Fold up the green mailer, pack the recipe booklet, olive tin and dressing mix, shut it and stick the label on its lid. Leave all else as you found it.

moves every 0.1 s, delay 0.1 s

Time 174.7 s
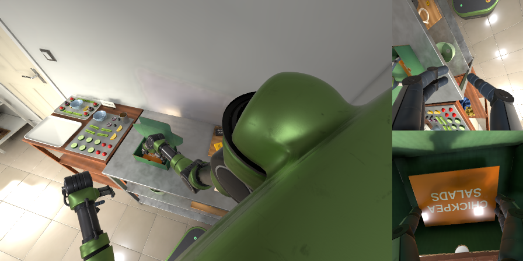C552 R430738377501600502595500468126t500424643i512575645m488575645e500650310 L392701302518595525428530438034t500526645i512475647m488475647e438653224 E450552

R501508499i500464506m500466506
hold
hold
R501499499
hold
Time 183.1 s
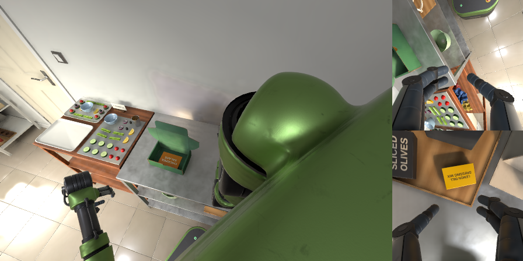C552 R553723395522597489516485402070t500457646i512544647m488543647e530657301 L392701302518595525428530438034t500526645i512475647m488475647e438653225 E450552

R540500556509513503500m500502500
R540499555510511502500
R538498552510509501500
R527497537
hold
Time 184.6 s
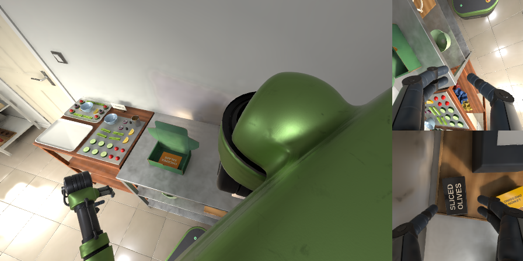C552 R570727422517599500499500400074t500454646i512545647m488545647e538646325 L392701302518595525428530438034t500526645i512475647m488475647e438653225 E450552

R499531501
R499524499
R500515499
R500507498
R500502498
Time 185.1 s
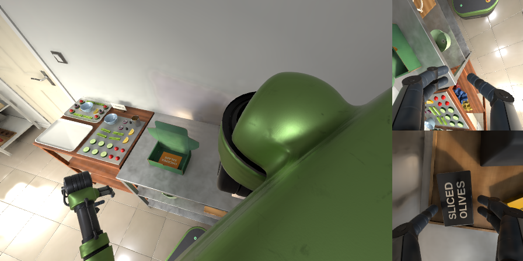C552 R570738423517599500499500400074t500454646i512545647m488545647e540642331 L392701302518595525428530438034t500526645i512475647m488475647e438653224 E450552

hold
hold
hold
Rt500504500i500496500m500495500
Rt500505500i500495500
Ri500495500
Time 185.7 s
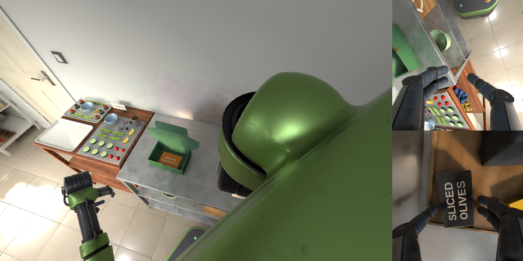C552 R570738423517599499499500400071t500455646i512543647m488545646e540642332 L392701302518595525428530438034t500526645i512475647m488475647e438653225 E450552

Rt500505500i500495500m500495501
Rt500505500i500495500m500495501
Rt500505500i500495500
Rt500505500i500495500m500499500
Rt500505500i500495500m500499500
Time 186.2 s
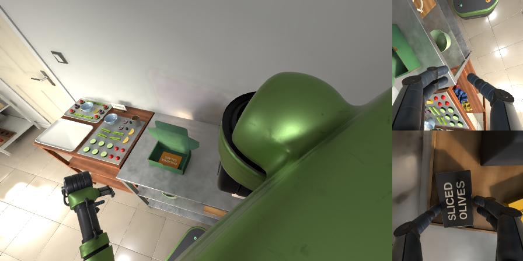C552 R570738423517599499499499400061t500462646i512536647m488544647e540642332 L392701302518595525428530438034t500526645i512475647m488475647e438653225 E450552

Rt500501500i500499500
Rt500512497i500490498m500489499
Rt500524493i500481496m500479498
Rt500532488i500473493m500471495
R500498499i500471492m500480497
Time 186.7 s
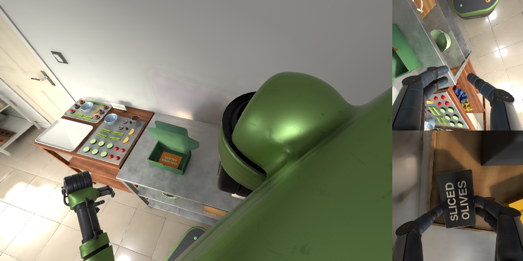C552 R570738423517599499499499400052t500468644i512536647m488537646e540642332 L392701302518595525428530438034t500526645i512475647m488475647e438653225 E450552

R500487499t500531489i500468491m500478496
R498473498500499500500i500467491
R489456496499496500500
R478446492498492500500
R467442487496488500500
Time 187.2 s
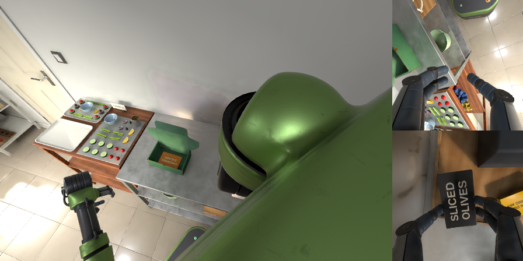C553 R567727422517599499503499400051t500468644i512536647m488537646e537647324 L391701302518595525428530438034t500526645i512475647m488475647e437653224 E450552

R460443482495486500500
R456446480495484500500
R454449479496484500500
R453450479497484499500
R452451478498484499500
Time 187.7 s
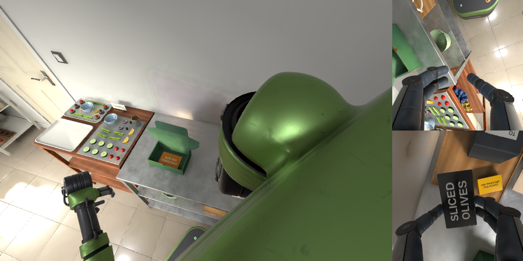C552 R550705415518598498524494403051t500468644i512536647m488537646e531653313 L392701302518595525428530438034t500526645i512475647m488475647e438653224 E450552

R450451478498484499500
R449452479499485499500
R447453480500485499500
R447455480501485499500
R446456479502485499500
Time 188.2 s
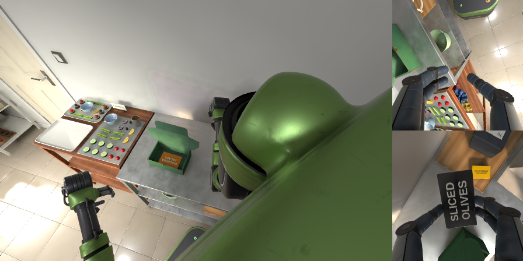C552 R529686407521598502544493411051t500468644i512536647m488537646e526655307 L392701302518595525428530438034t500526645i512475647m488475647e438653225 E450552

R446457478503486500500
R445459476503486500500
R444460474504486500500
R444463472504486500500
R443466470504486500500
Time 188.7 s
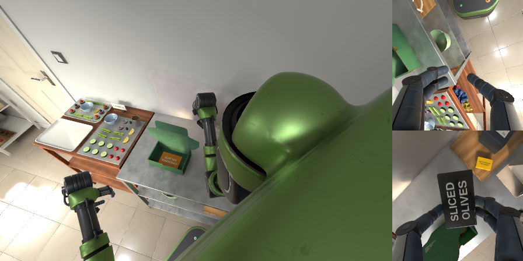C552 R506670398520597512561497421051t500468644i512536647m488537646e521656303 L392701302518595525428530438034t500526645i512475647m488475647e438653225 E450552

R443469468504486501500
R443472465504486501500
R443478462504485501500
R443484460503485501500
R443495459502485501500
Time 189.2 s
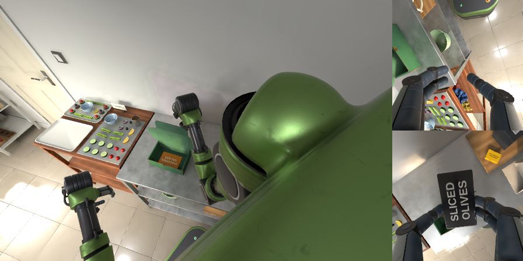C552 R483659384517596521576501435051t500468644i512536647m488537646e517657298 L392701302518595525428530438034t500526645i512475647m488475647e438653225 E450552

R444505459501485500500
R448521462500485499500
R454536467499485498500
R464550475498486497500t500530490i500467490
R472560482496488497500
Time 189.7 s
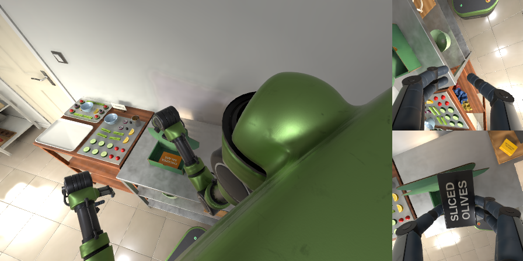C552 R462668370514596525588499453051t500468644i512536647m488537646e518658290 L392701302518595525428530438034t500526645i512475647m488475647e438653225 E450552

R481565490496489498500
R487568495495491499500
R493570500495492500500
R497570505495494502500
R499569510496495505500
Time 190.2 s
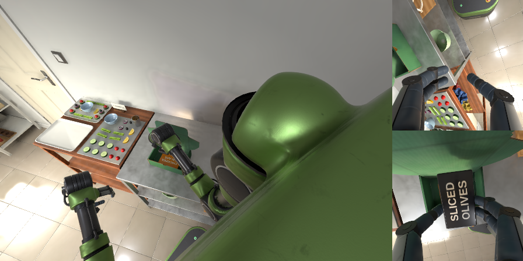C552 R456696368513597520593494465051t500468644i512536647m488537646e520659287 L392701302518595525428530438034t500526645i512475647m488475647e438653225 E450552

R501567514496497507500
R502565513498499507500
R502562508499500505500
R502559503
R501555501
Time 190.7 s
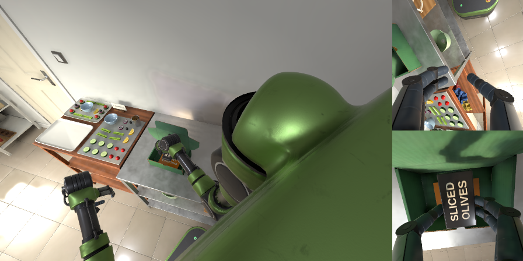C552 R456723372506599516595499468051t500468644i512536647m488537646e520659288 L392701302518595525428530438034t500526645i512475647m488475647e438653225 E450552

R501545500
R501533500
R501518499
R501508499
hold
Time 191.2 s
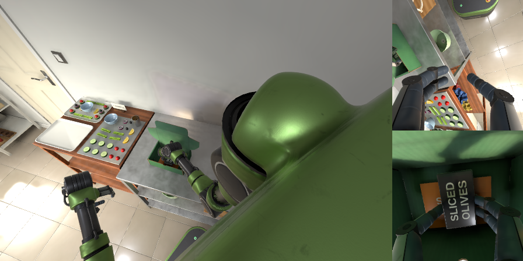C552 R456737372506598516595500467051t500468644i512536647m488537646e519658290 L392701302518595525428530438034t500526645i512475647m488475647e438653225 E450552

hold
hold
Rt500515497i500483497m500489499
Rt500501500i500499500m500500501
Rt500499500i500501500m500502500
Rt500498500i500503500m500503500
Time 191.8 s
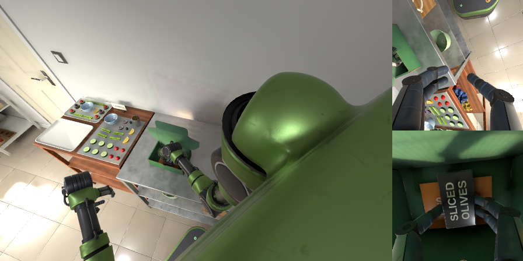C552 R456737373506598516595500467055t500466645i512538647m488538646e519658290 L392701302518595525428530438034t500526645i512475647m488475647e438653225 E450552

Rt500497500i500504500m500504500
Rt500490500i500508500m500508500
Rt500481500i500515500m500519500
Rt500478501i500518500m500527499
Ri500513500m500526498
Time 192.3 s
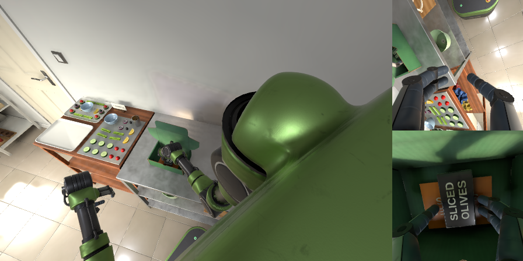C552 R456737373506598516595500467087t500449645i512552647m488555647e519658290 L392701302518595525428530438034t500526645i512475647m488475647e438653225 E450552

Rm500515498
Rm500497501
Rm500490502
R500498499
hold
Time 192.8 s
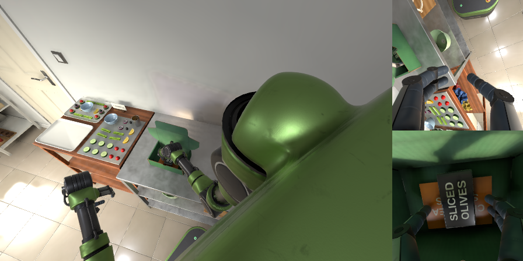C552 R456737373506598516595500467102t500441646i512558647m488561647e519658290 L392701302518595525428530438034t500526645i512475647m488475647e438653225 E450552

R500485498
R500464497m500499500
R500443496500499499500
R499433494501497498500
R499430493502494496500
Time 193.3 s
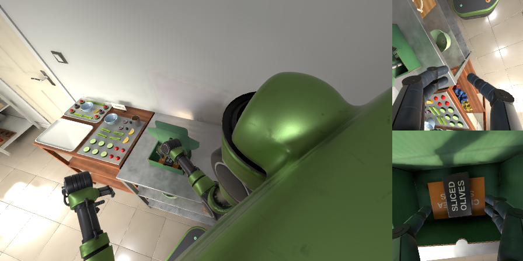C552 R456722372506598517595500468101t500441646i512558647m488559647e521659287 L392701302518595525428530438034t500526645i512475647m488475647e438653225 E450552

R500430492505489494500
R501429494507485492500
R503429497508483492500
R506430502509484492500
R510430507510484492500
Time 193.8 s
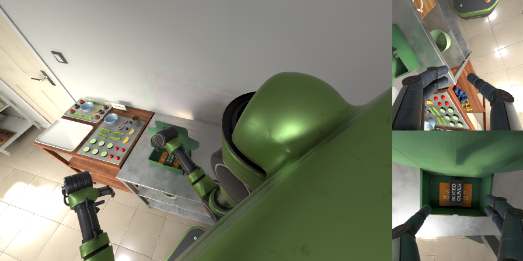C552 R456693370511595528599493487101t500441646i512558647m488559647e521659287 L392701302518595525428530438034t500526645i512475647m488475647e438653225 E450552

R514432512511484492500
R518434516511484492500
R523439521512484492500
R527445526512483490500
R531454530512483489500
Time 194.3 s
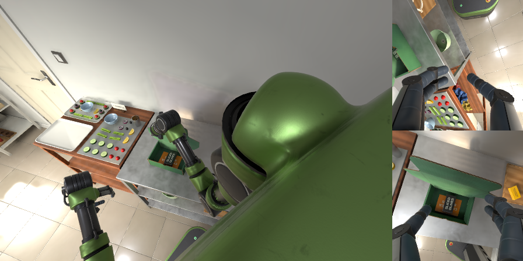C552 R464667378512588546598482508101t500441646i512558647m488559647e517658292 L392701302518595525428531438034t500526645i512475647m488475647e438653225 E450552

R534464534511483487500
R536475537510483486500
R538486539508483485500
R540496541506482484500
R543507541504482484500
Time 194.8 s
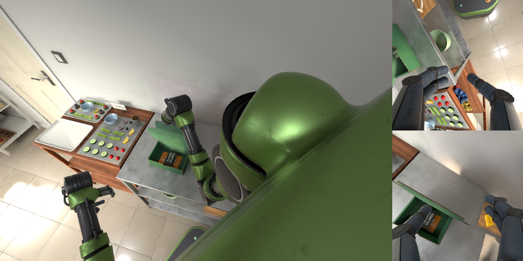C552 R479657394515578561588462528101t500441646i512558647m488559647e516656301 L392701302518595525428530438034t500526645i512475647m488475647e438653225 E450552

R545517540502483483500
R546526538500483483500
R546533534499483484500
R546539529497483484500
R546544523495483485500
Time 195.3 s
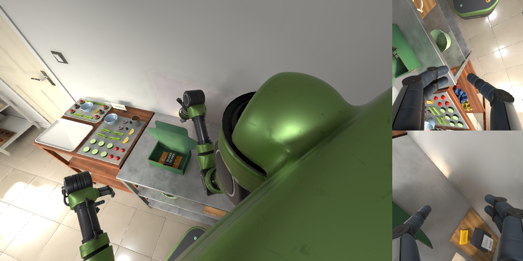C552 R497668410516574565567443548101t500441646i512558647m488559647e519655307 L392701302518595525428530438034t500526645i512475647m488475647e438653224 E450552

R546547518494483486500
R545550513492483487500
R545552507491482487500
R544553502490482488500
R544552497489482488500
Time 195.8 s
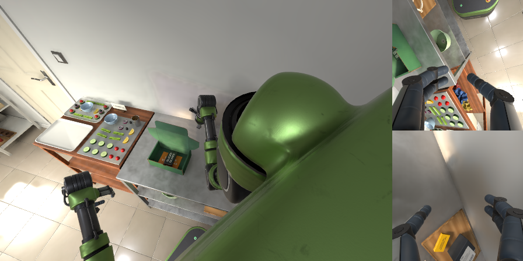C552 R518692416515579559538440570101t500441646i512558647m488559647e523654310 L392701302518595525428530438034t500526645i512475647m488475647e438653224 E450552

R543550492489482489500
R542548488488482489500
R540545484488482490500
R539541481487482491500
R539537478486482491500
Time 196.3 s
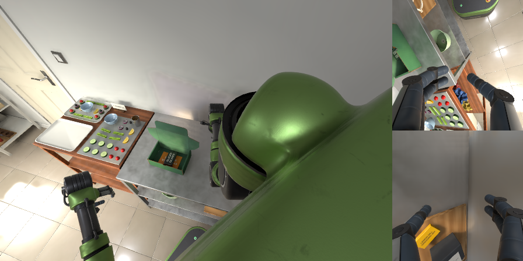C552 R533710412513586550512449585101t500441646i512558647m488559647e527653312 L392701302518595525428530438034t500526645i512475647m488475647e438653224 E450552

R539532475485483491500
R539527473485483491500
R540522472484484491500
R542517470484485491500
R543512469483486491500
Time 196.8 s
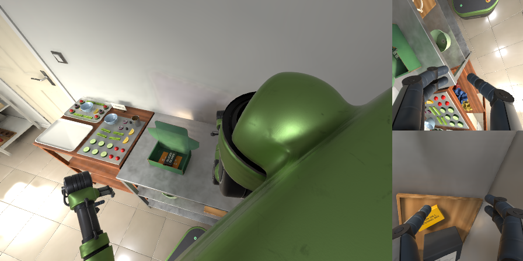C552 R550722401513593534484469594101t500441646i512558647m488559647e530653314 L392701302518595525428530438034t500526645i512475647m488475647e438653224 E450552

R544507467482487491500
R545501465481488491500
R537498470483492493500
R523497480
R510498490
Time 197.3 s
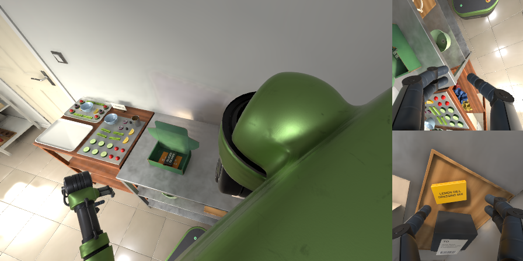C552 R566723389519597513468493595101t500441646i512558647m488559647e533652314 L392701302518595525428530438034t500526645i512475647m488475647e438653225 E450552

hold
hold
hold
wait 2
R502513500497500500500
R503526501495501500500
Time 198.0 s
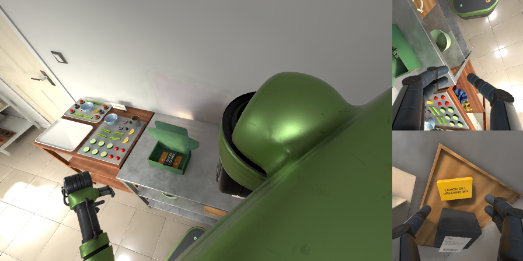C552 R567724388520597512468495595101t500441646i512558647m488559647e533652315 L392701302518595525428530438034t500526645i512475647m488475647e438653225 E450552

R503535501495501500500
R502533501497501500500
R501527499
R500519499
R500511498
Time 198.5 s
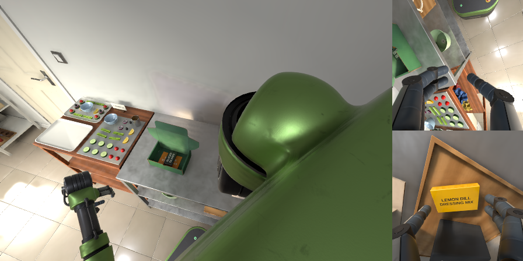C552 R568737388520598506469500595101t500441646i512558647m488559647e535648323 L392701302518595525428530438034t500526645i512475647m488475647e438653224 E450552

R500504498
hold
R500501498
hold
R500501499499500500500
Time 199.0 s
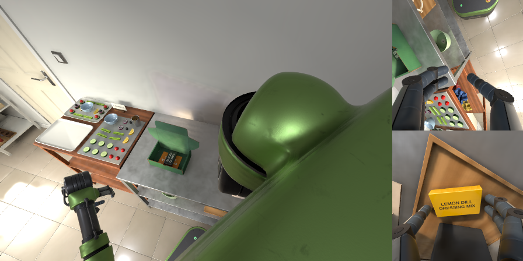C552 R568738389520598507469499595101t500441646i512558647m488559647e535648325 L392701302518595525428530438034t500526645i512475647m488475647e438653225 E450552

Ri500501500
hold
hold
Rt500504500i500495500m500496500
hold
Rt500504500m500496500
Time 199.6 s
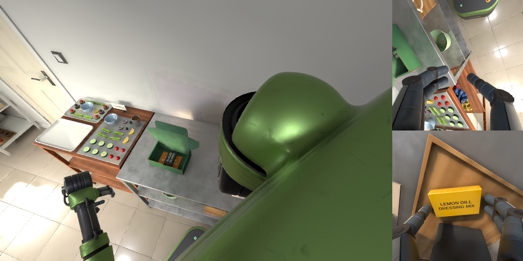C552 R568738389520598507469499595096t500443646i512557646m488556647e535647325 L392701302518595525428530438034t500526645i512475647m488475647e438653225 E450552

R500500497t500504500i500494501m500496500
Rt500504500i500494501m500496500
Rt500504500m500496500
Rt500504500m500496500
Rt500505500m500496500
Ri500494500m500496500
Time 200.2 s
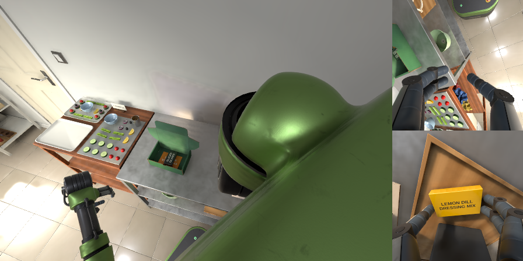C552 R568738389520598507469499595085t500450646i512556646m488550647e535647325 L392701302518595525428530438034t500526645i512475647m488475647e438653225 E450552

Rt500499500m500501500
Rt500506500i500494501m500495500
Rt500520498i500485501m500484499
Rt500533494i500476500m500474497
Rt500533493i500473499m500470497
R500493497t500534492i500471498m500465495
R500480497m500464495
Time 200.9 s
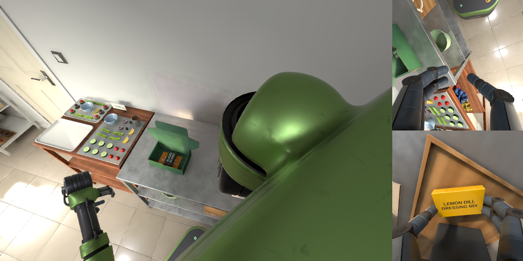C552 R568738389520598507469499595078t500456645i512551646m488551646e535647324 L392701302518595525428530438034t500526645i512475647m488475647e438653225 E450552

R494466505500496500500
R483457517502490500500
R469456528504484501500
R458460535505480502500
R451464537504479503500
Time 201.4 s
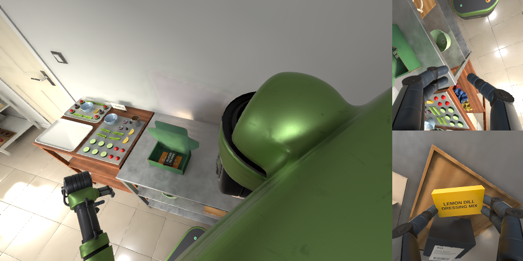C552 R561724395518598511458497591077t500456645i512550647m488550646e531649321 L391701302518595525428530438034t500526645i512475647m488475647e437653225 E450552

R447468537504479503500
R445470536504479503500
R443472533504480504500
R441473531504480504500
R439474529504481504500
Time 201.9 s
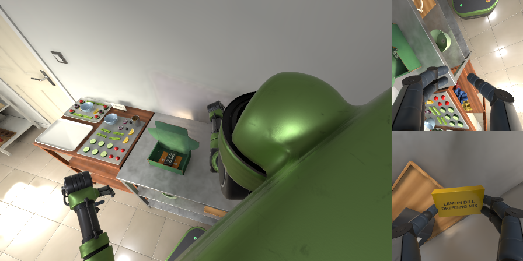C552 R539712410509597521434490574077t500456645i512550647m488550646e524647326 L392701302518595525428530438034t500526645i512475647m488475647e438653224 E450552

R437475527504482503500
R436474525504482503500
R436475521504483503500
R435474518504483503500
R434474515504483503500
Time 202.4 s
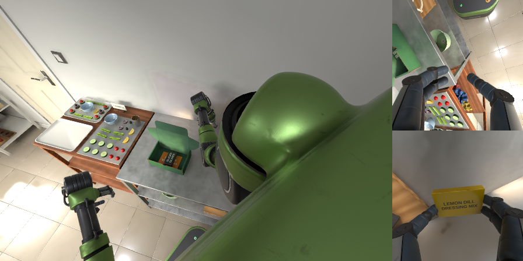C552 R513702422499596527417484554077t500456645i512550647m488550646e515643331 L392701302518595525428530438034t500526645i512475647m488475647e438653224 E450552

R433474513504483503500
R433474509504484502500
R432474507504484502500
R432474503505485502500
R432474500505485502500
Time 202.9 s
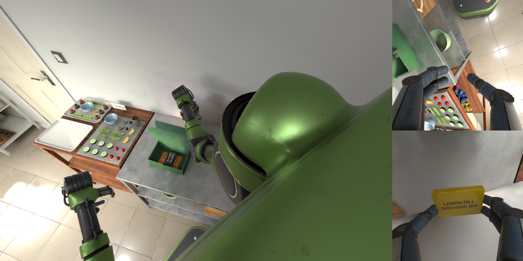C552 R485692427489595531408479532077t500456645i512550647m488550646e504638335 L392701302518595525428530438034t500526645i512475647m488475647e438653224 E450552

R432475496505485502500
R432474493505485501500
R432475489505486501500
R432475486505486501500
R433477482505486501500
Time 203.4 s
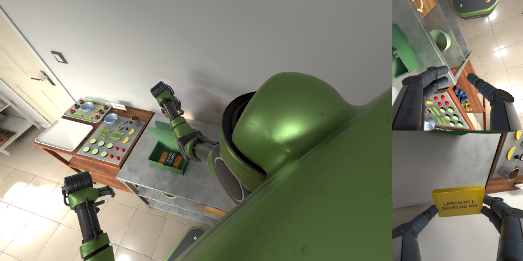C552 R456681425481592534404476511077t500456645i512550647m488550646e493634334 L392701302518595525428530438034t500526645i512475647m488475647e438653224 E450552

R434478478505486500500
R435479472505487500500
R437481467506488500500
R440485461507488499500
R444491454507489498500
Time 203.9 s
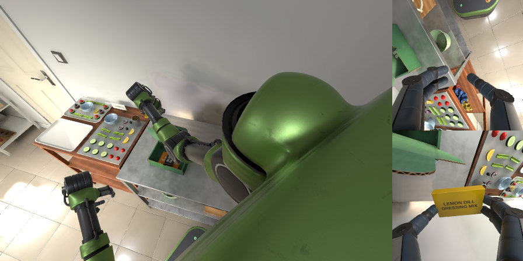C552 R429673416475590537403476491077t500456645i512550647m488550646e482633328 L392701302518595525428530438034t500526645i512475647m488475647e438653224 E450552

R457502447507492496500
R474515442506495495500
R497528445505500494500
R519538452504504494500
R537543462502508495500
